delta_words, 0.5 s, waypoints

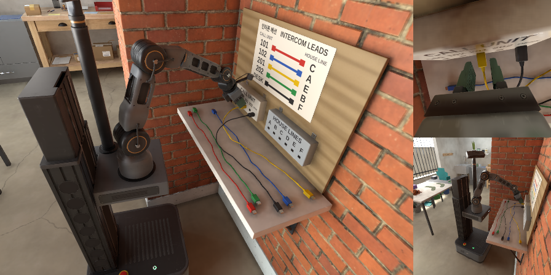R 183 552 1041, 55 80 23, 38 0 -93, 32. Base. Camera 679, 3 59 80, 100 -5 0

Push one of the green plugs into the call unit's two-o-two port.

R left 78 up 19 away 15 tipnear 1 ccw 21 close 8 B500500500
